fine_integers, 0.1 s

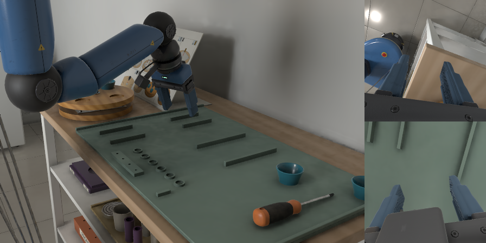R 467 -213 104, 37 6 -93, 12 -99 -1, 73. L 416 457 82, 0 0 -100, 100 -9 0, 50. Base. Camera -285 -901 429, 70 63 -34, 67 -74 0
46671,-21254,10445,-30458,-1780,-5879,7275,41614,45682,8204,-23224,-21117,55,4962,0,0,0

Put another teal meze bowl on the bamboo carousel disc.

46587,-27600,10020,-30903,1012,-5872,7275,41633,45681,8200,-23219,-21112,53,4962,2,-15,-2
